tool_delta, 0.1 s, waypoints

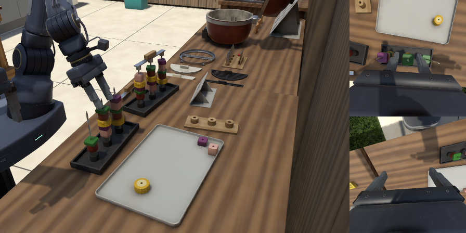R -375 375 541, 0 100 0, 48 0 88, 110. L -207 459 812, 39 91 -15, -35 0 -94, 45. Base. Camera 627, 0 54 84, 100 0 0

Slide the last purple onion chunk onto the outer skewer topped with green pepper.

R500500500500500500500 L558476516500500499500 B500500499
